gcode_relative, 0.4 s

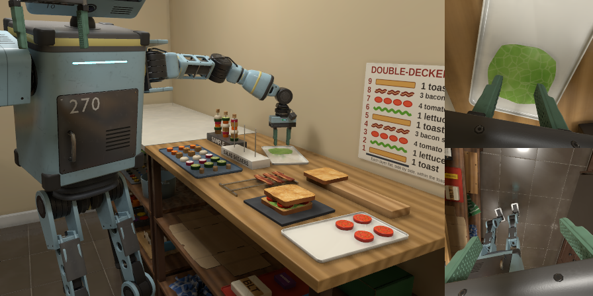R 359 -240 467, 0 0 -100, 0 -100 0, 110. L 190 806 45, 0 -1 -100, -63 -77 0, 46. Base. Camera 1132 -589 457, -66 71 -25, 73 68 0

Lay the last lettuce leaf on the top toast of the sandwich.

T2 G91 G1 X-0.4 Y-2.0 Z-11.7 A0.0 B0.0 C1.0 S45.5
